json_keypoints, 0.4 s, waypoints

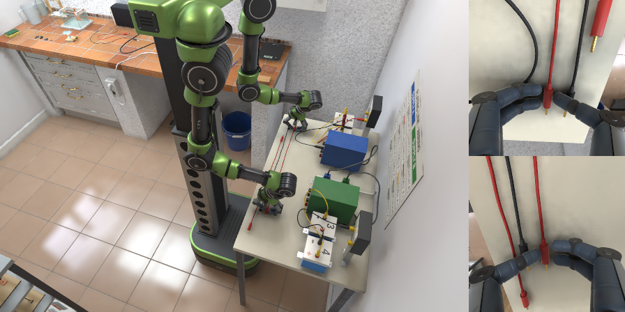R 271 -181 4, 3 0 -100, 100 1 3, 15, tips 0 -17 129, 12 15 131, -12 15 130. L 266 356 2, 0 0 -100, -100 1 0, 15, tips 0 17 129, 12 -15 130, -12 -15 130. Base. Camera 418 -863 1180, -26 60 -76, 94 35 -4
{"right": {"points": [267.0, -181.1, 123.5, 253.2, -181.2, 3.0, 288.1, -180.7, 4.1], "thumb": [0.0, -16.6, 129.3], "index": [11.5, 15.4, 130.8], "middle": [-11.5, 15.4, 130.4]}, "left": {"points": [266.3, 355.4, 122.4, 248.3, 355.9, 2.4, 283.7, 355.4, 2.3], "thumb": [0.0, 17.1, 129.2], "index": [11.5, -15.4, 130.4], "middle": [-11.5, -15.4, 130.2]}, "base": [0.0, 0.0, 0.000]}

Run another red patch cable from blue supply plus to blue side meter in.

{"right": {"points": [269.2, -182.0, 116.3, 254.2, -181.7, -4.1, 289.4, -181.2, -3.3], "thumb": [0.0, -16.8, 129.5], "index": [11.5, 16.1, 131.0], "middle": [-11.5, 15.6, 130.6]}, "left": {"points": [267.8, 355.8, 115.6, 249.4, 355.7, -4.3, 284.6, 355.3, -4.5], "thumb": [0.0, 16.9, 129.6], "index": [11.5, -15.7, 130.5], "middle": [-11.5, -15.6, 130.3]}, "base": [0.3, 0.3, 0.000]}
